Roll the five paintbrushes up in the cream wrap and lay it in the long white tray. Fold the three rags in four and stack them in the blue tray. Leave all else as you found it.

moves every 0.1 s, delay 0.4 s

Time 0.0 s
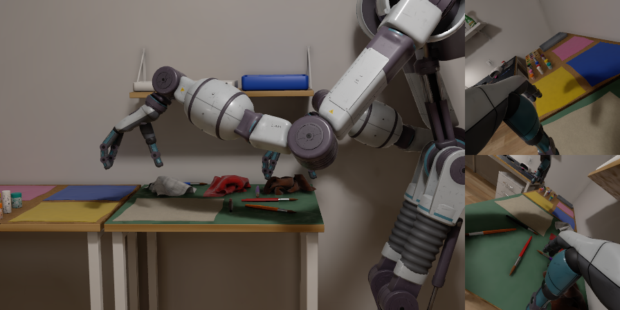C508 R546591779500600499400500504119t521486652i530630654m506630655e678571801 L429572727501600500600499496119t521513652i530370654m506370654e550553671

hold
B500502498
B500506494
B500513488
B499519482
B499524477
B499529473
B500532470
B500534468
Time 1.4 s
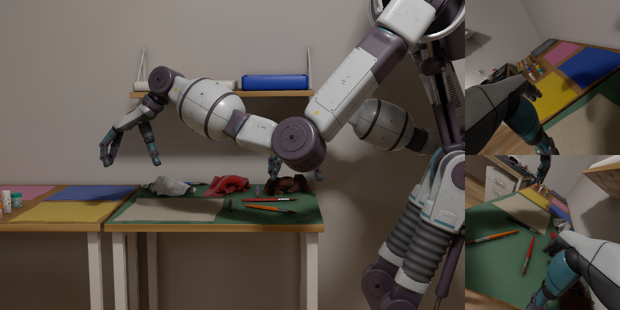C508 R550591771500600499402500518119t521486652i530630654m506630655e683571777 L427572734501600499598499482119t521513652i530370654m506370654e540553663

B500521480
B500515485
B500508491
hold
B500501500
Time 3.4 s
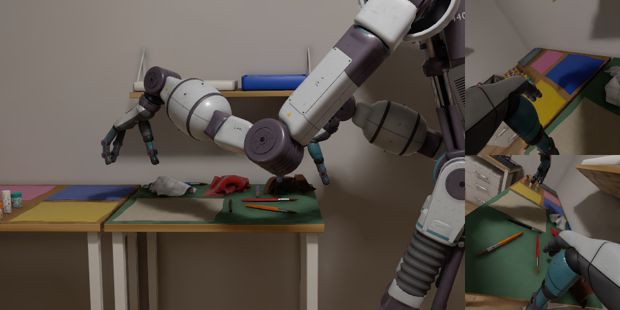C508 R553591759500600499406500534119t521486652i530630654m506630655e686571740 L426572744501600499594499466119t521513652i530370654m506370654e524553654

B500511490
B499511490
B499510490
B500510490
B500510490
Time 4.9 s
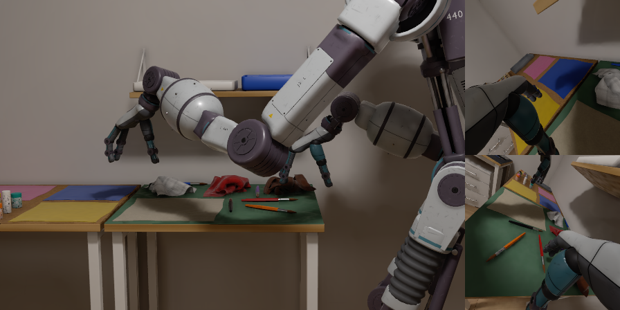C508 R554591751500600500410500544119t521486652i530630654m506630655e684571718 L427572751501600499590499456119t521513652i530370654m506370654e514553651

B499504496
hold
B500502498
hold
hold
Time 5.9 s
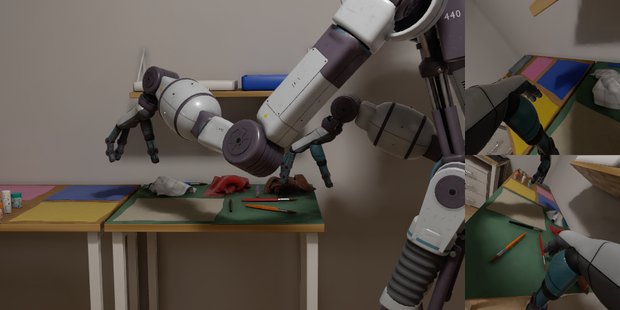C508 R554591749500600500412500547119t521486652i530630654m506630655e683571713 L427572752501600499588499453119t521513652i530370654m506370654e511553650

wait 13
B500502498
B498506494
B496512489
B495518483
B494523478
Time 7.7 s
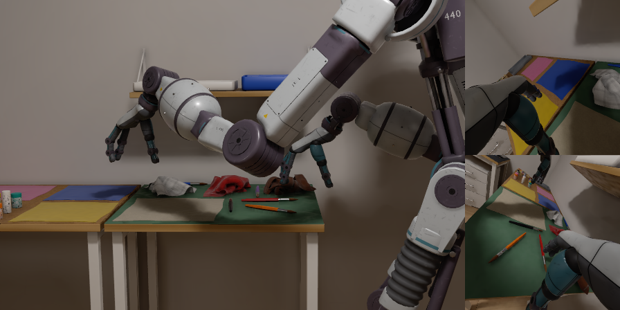C508 R554591750500600499412500547119t521486652i530630654m506630655e683571713 L427572752501600499588499453119t521513652i530370654m506370654e511553650

B493528474
B492531470
B491534468
B491535467
B491536466
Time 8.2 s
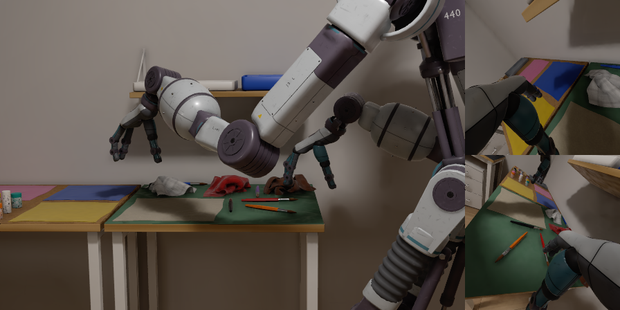C508 R557591744500600499415500552119t521486652i530630654m506630655e683571702 L429572755500600499585499448119t521513652i530370654m506370654e508553648

B491535466
B492533468
B493530471
B493526475
B494522479
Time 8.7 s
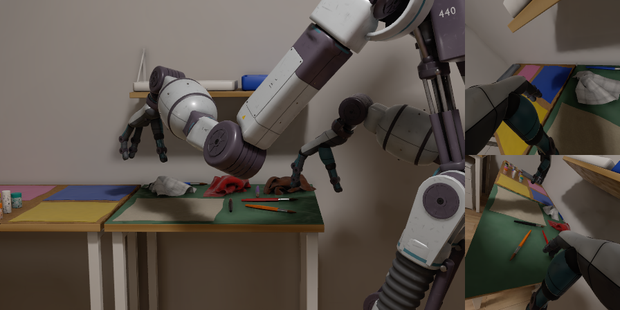C508 R560590733500600500422500562119t521486652i530630654m506630655e680571676 L435572759500600499578499438119t521513652i530370654m506370654e500553643

B495517484
B497511490
B499504496
hold
hold
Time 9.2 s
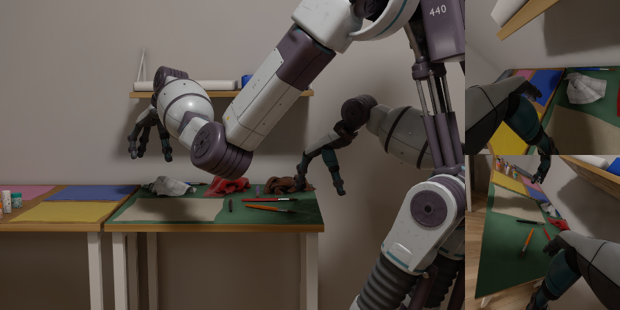C508 R561590723500600500428500570119t521486652i530630654m506630655e675571653 L440572762500600499572499430119t521513652i530370654m506370654e493553640

hold
hold
hold
hold
hold
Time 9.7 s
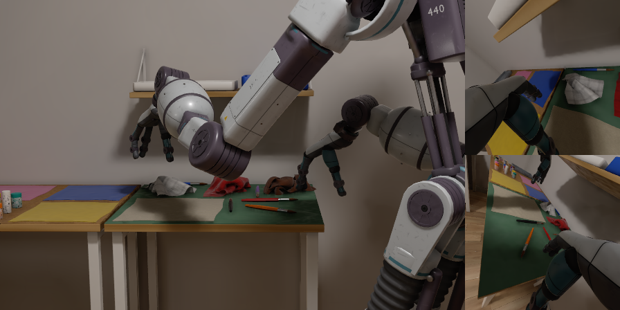C508 R562591723500600499429500570119t521486652i530630654m506630655e674571650 L440572763500600499571499430119t521513652i530370654m506370654e491553640

R496500502500499500500t500501500i500499500m500499500e501502511 L500500498500501500500
R492500503500497500500t500504501i500496501m500496500e501505523 L500500495500502500500
R487499504500496500500t500507501i500493501m500492500e502507536 L499500491500502500500
R484499505500495500500t500510501i500491501m500490500e501508545 L499501489500503500500
R482498507500493500500t500511500i500490500m500489500e498507549 L498498489500504500500
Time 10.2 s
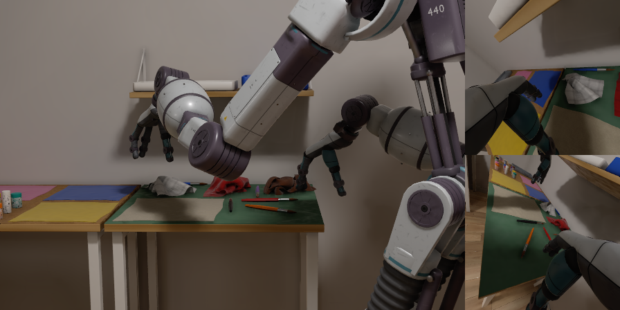C508 R561591723500600500429500570119t521486652i530630654m506630655e674571650 L440572762500600499571499429119t521513652i530370654m506370654e491553640

R481500507500493500500t500511500i500490500m500489500e493506539 L499501487500504500500
R481500507500494500500t500511500i500490500m500489500 L499500487500504500500
R481499506499494500500t500511500i500490500m500489500 L499501487500504499500
R481499506499493501500t500511500i500489500m500489500 L498500487500504499500
R481499507500493501500t500511500i500490500m500489500 L498500487500504500500
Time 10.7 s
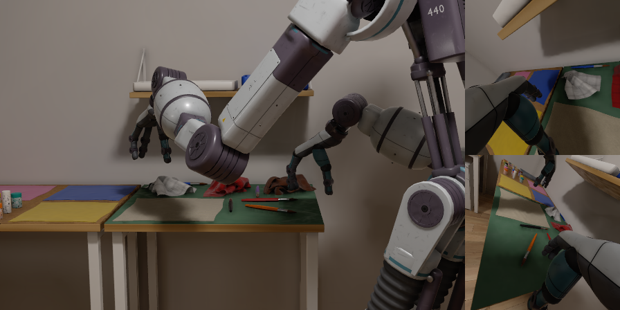C508 R553590726500600500422500563098t522499653i530617655m506618654e675575669 L440572757500600499567499425119t521513652i530370654m506370654e490554635

R481500507500494500500t500511500i500489500m500488500 L499500488500504500500
R481500506500494500500t500510500i500489500m500488500 L499501487500504500500
R481500506500493500500t500509500i500489500m500488500 L499500487500504500500
R482499506500493501500t500509500i500489500m500489500 L499500487500504500500
R482499506500494501500t500509500i500494500m500495500 L498500487500504499500
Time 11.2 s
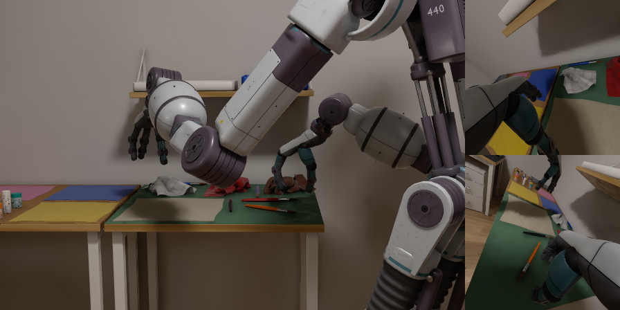C508 R543590729500600500415500553065t522515653i530601655m506601655e667577682 L439572750500600499561499421119t521513652i530370654m506370654e488554627

R482500506500494500500t500498500i500498500m500499500 L499501487500504499500
R482500506500493500500t500505499i500494499m500497499 L499501487500504500500
R482499506500493500500t499500500i500498500m500498500 L498500487500504500500
R482500506500494500500t500504500 L499499488500504500500
R482500506500494501500t500504500i500497500m500499500 L499500488500504500500
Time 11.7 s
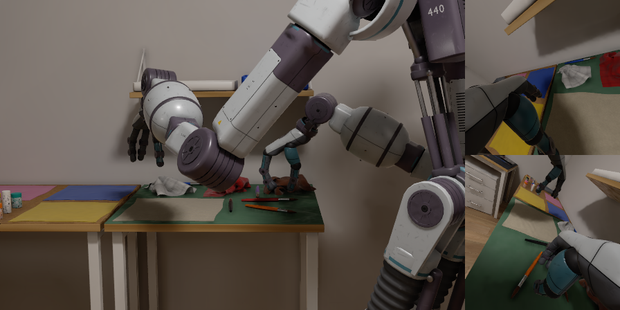C508 R533590733500600500409500542036t522529653i530586655m506586655e658579692 L438572743500600499554499416119t521513652i530370654m506370654e487554619

R482500506499493501500t501512498i500493498m500496499 L498501487500504499500
R482500506500493500500t500501500i500501500m500501500 L499500487500504499500
R482499506500494500500 L498500487500503500500
R483500506500494500500 L499501487500504500500
R483501505500493500500m500501500 L499500487500504500500
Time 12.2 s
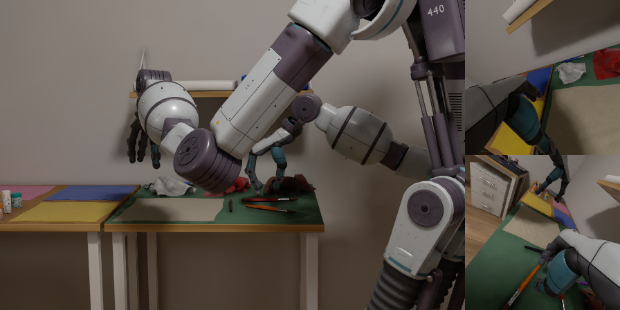C508 R523590736500600500405500530031t521532653i530582655m506584654e650579702 L437572736500600499548500412119t521513652i530370654m506370654e485554612

R483503505500493501500 L499500487500504500500
R483505506500494501500 L499501488500504499500
R483507506499494500500 L498500488500504500500
R483508506500494500500 L498499487500504500500
R483510505500494501500 L499500487500504500500
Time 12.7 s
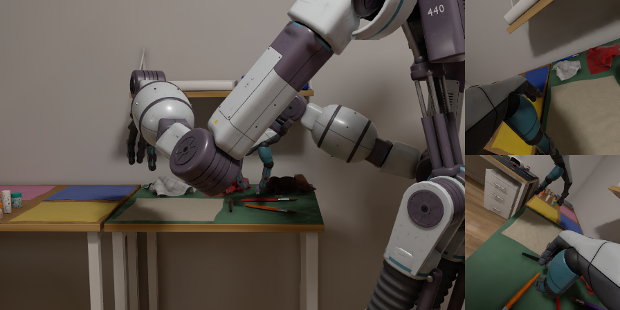C508 R513590739501600500402500517032t521532653i530584655m506585654e642577711 L436572728499600500541500409119t521513652i530370654m506370654e484553604

R484510504500494501500 L499501488500504499500
R485509505500495500500 L499501488500503499500
R489507504500496500500 L499500491500502500500
R492506503500497500500 L499501494500502500500
L499500496
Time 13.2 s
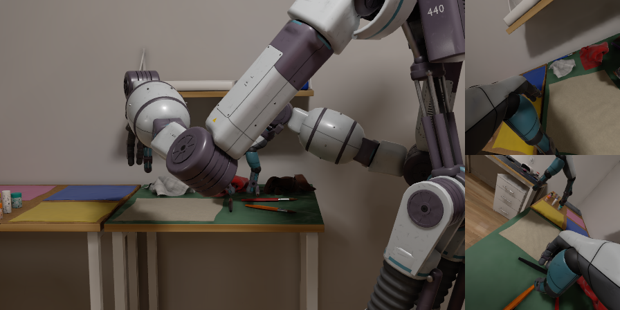C508 R504595742500600500400500506032t521532653i530584655m506584654e635576717 L436572722499600500534500406119t521513652i530370654m506370654e483552597

R499501500
L501500500
R500500500
hold
R500503497
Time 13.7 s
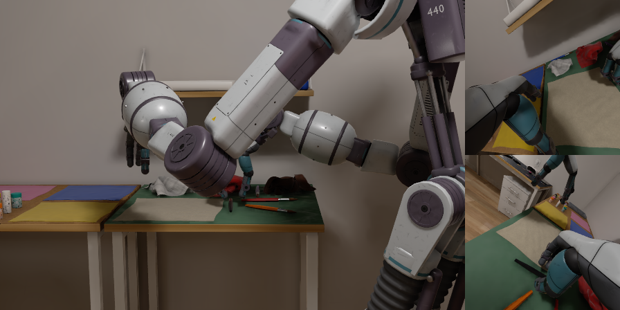C508 R499598744501600500400501500032t521532653i530584655m506584654e630574721 L435572718500600500530500405119t521513652i530370654m506370654e482551593

R500506494
R501507493
R501506493
R500506494
R500506495
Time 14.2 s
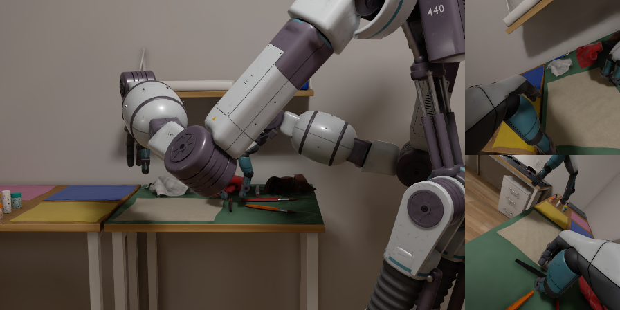C508 R499599743500600500400500500032t521532653i530584655m506584654e630574720 L435572718500600500530500405119t521513652i530370654m506370654e482551593

R500503497
R500501498
hold
hold
hold
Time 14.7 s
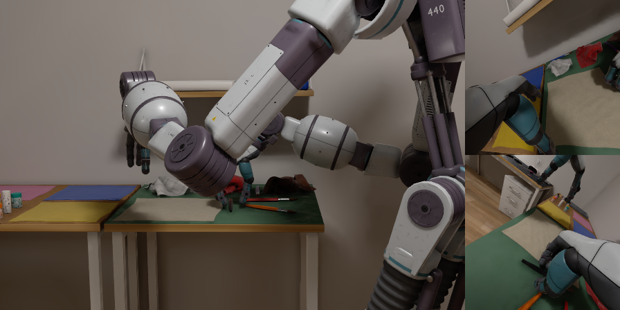C508 R500602740500600500400500500032t521532653i530584655m506584654e631575718 L435572718500600500530500405119t521513652i530370654m506370654e482551593

R500501501
R500502501
R500503500
R500503500
R500503500
R501503500
R501503500
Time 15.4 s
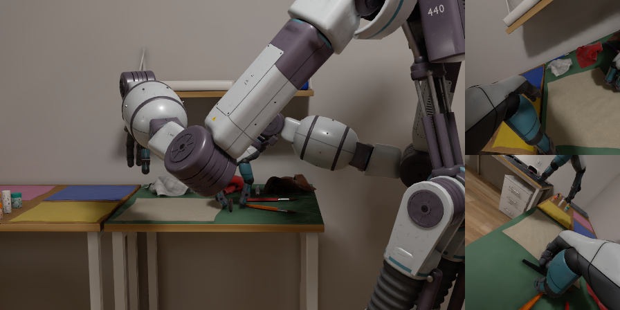C508 R500603740500600500400500500032t521532653i530584655m506584654e632575718 L435572718500600500530500405119t521513652i530370654m506370654e482551593

R500503500
R500503500
R500503500
R500500500
hold
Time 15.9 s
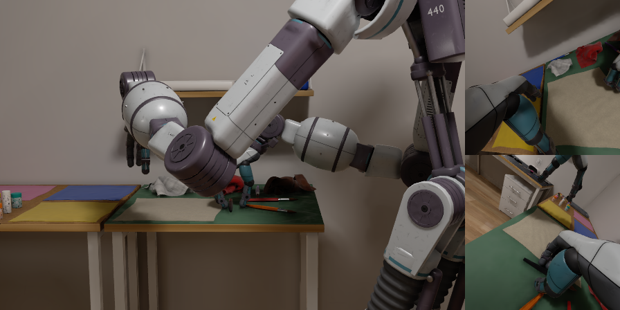C508 R500604740500600500400500500032t521532653i530584655m506584654e632576717 L435572718500600500530500405119t521513652i530370654m506370654e482551593

hold
hold
hold
hold
Rt500502500i500498500m500499500
R499500500t500505500i500495500m500495500
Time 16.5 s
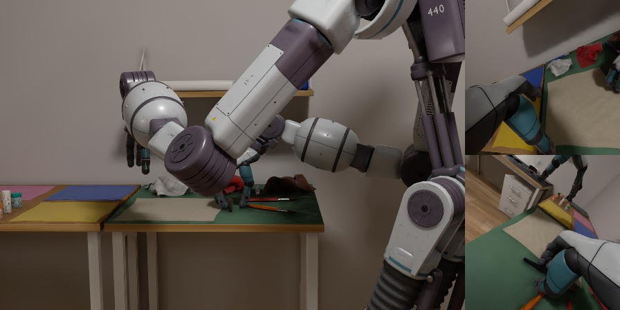C508 R500604740500600500400500500032t521532653i530584655m506584654e632576717 L435572718500600500530500405119t521513652i530370654m506370654e482551593

Ri500494500
R499500500t500504500i500494500m500495500
R499500500t500504500i500494500m500495500
R499500500i500494500m500495500
R499500500t500504500i500494500m500495500
Rt500504500i500494500m500495500
Rt500504500i500494500m500495500
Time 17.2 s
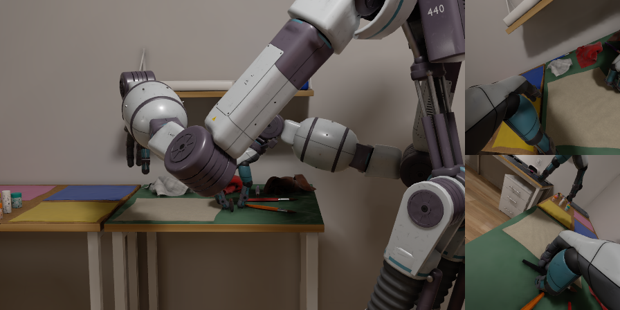C508 R499604740500600500400500500021t521537653i530578655m506579654e632576717 L435572718500600500530500405119t521513652i530370654m506370654e482551593

Rt500504500i500493499m500495500
R500499500t500501500i500497499m500499500
R500495500t500505498i500496498m500500499
R500490500t501510497i500495498m500499499
R497487499500501500500t501507498
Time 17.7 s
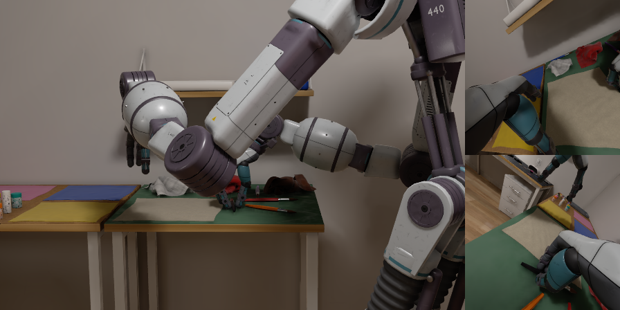C508 R499604740500600500400500500009t521541653i530570656m506572655e631576717 L435572718500600500530500405119t521513652i530370654m506370654e482551593

R492488498500502500500t500504499i500497499m500498499
R484489495500503501500t500503499i500497499e485498503
R476491493500503500500t499498502i500500501m500498501e482494513
R471493492500503500500t500500501i500500501m500497501e478492516
R469494493500504500500t500501501m500497501e477489520
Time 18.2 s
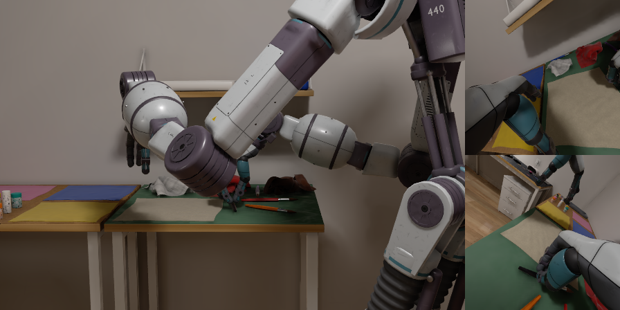C508 R498600740500600500400500501000t522548652i530565654m506570654e630575718 L435572718500600500530500405119t521513652i530370654m506370654e482551593

R471498492t500504500m500496500e479488521
R473499494500502501500e481489518
R476504495t500501500m500499500e483493509
R478508496t500504499i500496499m500499499e485493508
R483508497t501508498i500493498m500498499e489492510
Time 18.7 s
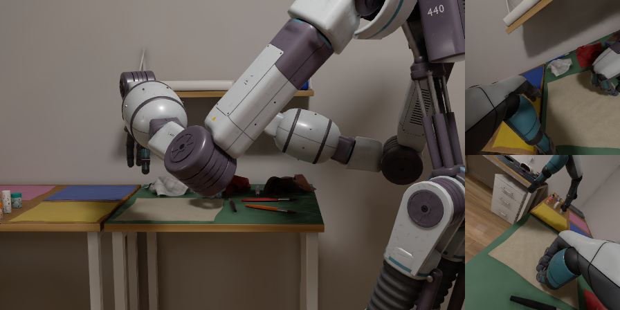C508 R484596736501600500400501508000t522548653i530565655m506567654e620572724 L435572718500600500530500405119t521513652i530370654m506370654e482551593

R488506499t501510496i500492497m500497498e493494509
R495504500t500503499i500497499m500499500e497497505
R499502499t500502499e500500501
Ri499498499e501500500
Rt500502499
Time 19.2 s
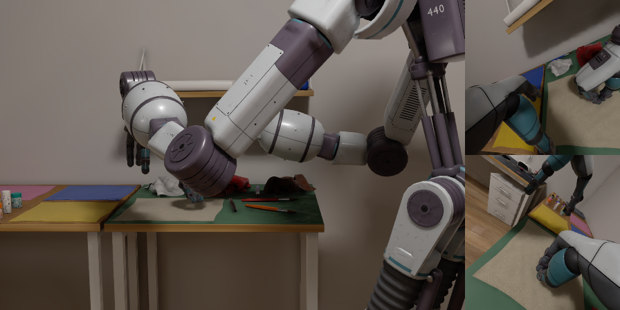C508 R472599734500600500400500509000t521550653i530564655m506564654e610567732 L435572718500600500531500405119t521513652i530370654m506370654e482551593

Ri500499499
Rt500495501i500508502m500497497
Rt499475504i500529505m501488482
Rt498461504i496544503m502485459
Rt502453501i493551498m502494448
Rt502459496i494537494m501503460
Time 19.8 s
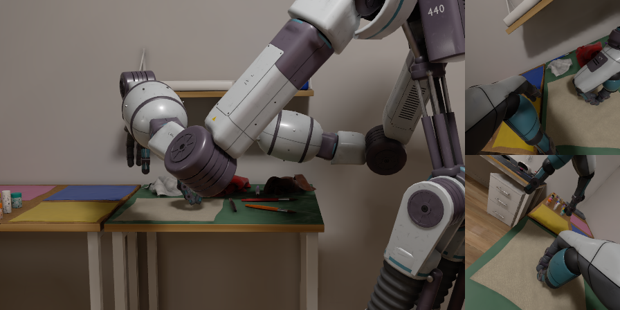C508 R471600734500600500400500509000t521550653i530565654m506563654e609566733 L435572718500600500530500405119t521513652i530370654m506370654e482551593

Rt502472495i495522494m501506480
hold
Rm500501498
hold
hold
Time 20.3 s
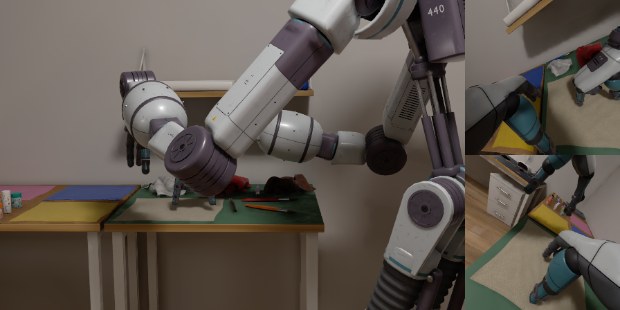C508 R471600734500600500400500509064t521501656i524620656m508551600e609566733 L435572718500600500530500405119t521513652i530370654m506370654e482551593

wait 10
R502499501t500507501i499497500
R504499502t500510501i499494500
R506498504500499500500t500513501i500492500
R507498504t500512500i500495498
R508497505500499500500t500511500
R509498505500498500500t500511500i500496499
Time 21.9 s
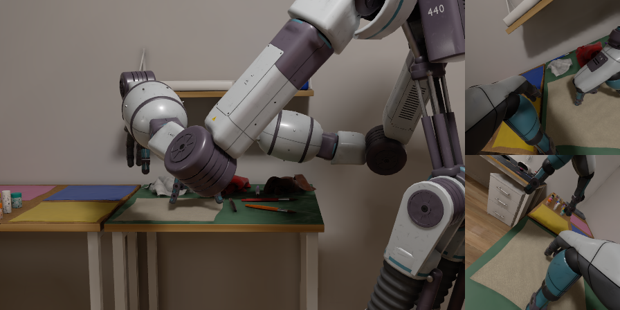C508 R472600734500600500400500509080t522488652i522622655m508554593e610566733 L435572718500600500530500405119t521513652i530370654m506370654e482551593

R509498505t500510498i500494500
R509499505500498500500t501511492i500491497
R509499505t502511485i501490491
R509499506499499499500t502510482i502490486
R509499505499498499500t501507487i502491484
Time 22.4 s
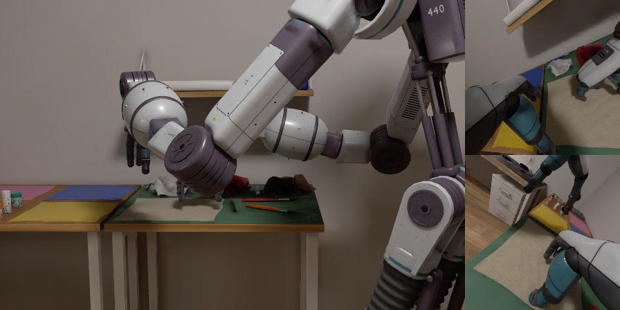C508 R476598736499600500400499507056t522507653i522611654m508554593e614566735 L435572718500600500530500405119t521513652i530370654m506370654e482551593

R508498505500498500500t500507494i502491489
R508499505t500508498i502490494
R509500505500499500500t500505499i501490498
R509500505500498500500t500506500i500495500
R508499506500498500500t500504500i500495500
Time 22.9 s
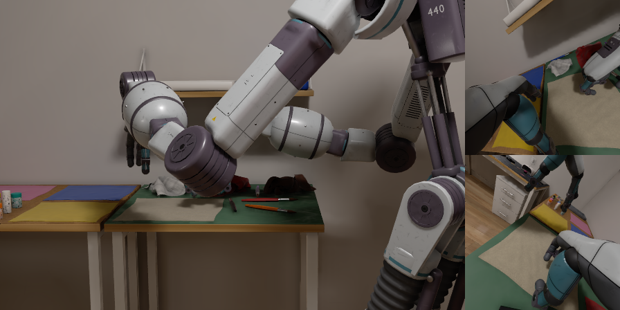C508 R481598739500600500400500504030t524524635i524595641m508554593e618565738 L435572718500600500530500405119t521513652i530370654m506370654e482551593

R508499506500498500500t500501500
R509500505t500501500i500498500
R509500505500498499500t500502500
R509500505t500500499i500498499m500500499
R508501505500499500500t501500500i500499500
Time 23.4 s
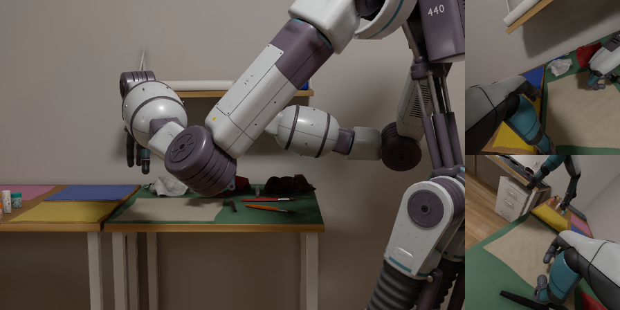C508 R485597742500600500400500501016t524532633i525584635m508554593e623564741 L435572718500600500530500405119t521513652i530370654m506370654e482551593

R508502505499498500500
R508501505t500503499i500498499m500500499
R509501506500499500500t499500500i500501500m500500501
R509503505500499500500t500501500i500501500m500500501
R508503505500498500500
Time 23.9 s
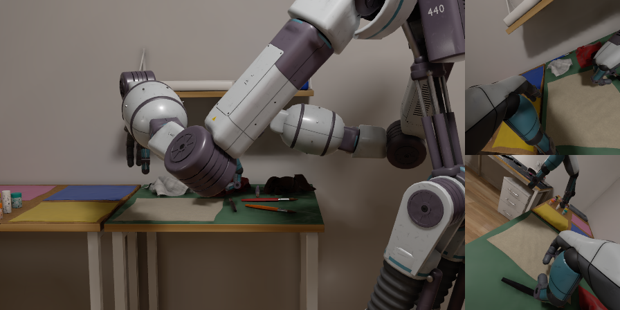C508 R490597744500600500400500498013t524534633i526581635m508554593e627563743 L435572718500600500530500405119t521513652i530370654m506370654e482551593

R508503505500498500500
R508504506500498500500
R508504506
R507504505500499500500
R505503503500499500500
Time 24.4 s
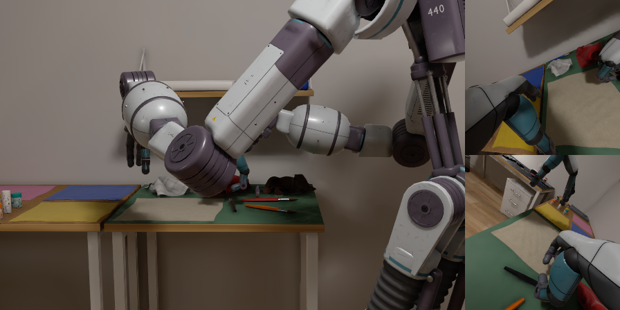C508 R495598747500600500400500495013t524535633i526581635m508554593e632562745 L435572718500600500530500405119t521513652i530370654m506370654e482551593

R504503502
hold
R501501501
hold
hold
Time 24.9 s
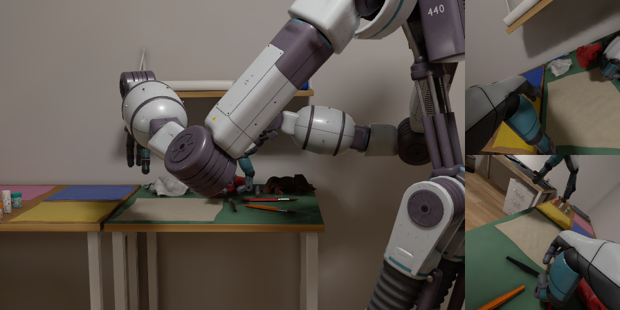C508 R499600750500600500400500492013t524535633i526581635m508554593e636561747 L435572718500600500530500405119t521513652i530370654m506370654e482551593

R500504500
R500509501
R499511501
R499511501
R500511501
